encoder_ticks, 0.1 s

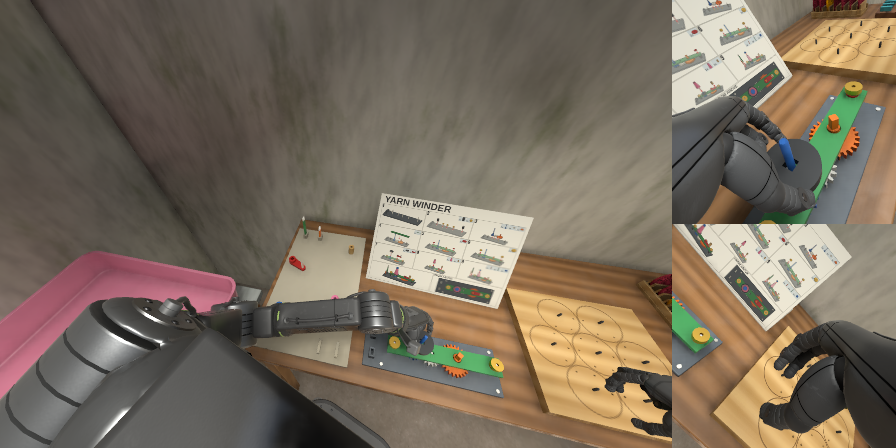R joints 25 100 -51 122 80 -26 5, 403 -371 213, 1 0 -100, 91 43 1, 33, tips 12 16 104, 20 62 105, 5 62 105, -9 34 55, -18 33 50. L joints 17 24 -56 116 19 -60 54, 379 -58 110, -15 -44 -88, -94 33 0, 34, tips 13 -6 105, 13 -69 105, 5 -38 53, -9 -35 47, -18 -35 43. Torso joints 808. Base. Camera 123 38 699, 61 34 -72, 49 -87 0
2336,3181,1465,3437,2963,1747,2101,33,12,16,104,20,62,105,5,62,105,-9,34,55,-18,33,50,2243,2320,1409,3369,2264,1367,2664,34,13,-6,105,13,-69,105,5,-38,53,-9,-35,47,-18,-35,43,808,0,0,2048

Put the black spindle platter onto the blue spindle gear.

2336,3181,1465,3437,2962,1747,2101,34,12,17,104,20,62,105,5,62,105,-9,34,55,-18,33,50,2226,2318,1398,3320,2246,1423,2656,19,14,-30,101,15,-47,101,5,-38,53,-9,-35,47,-18,-35,42,808,0,0,2048
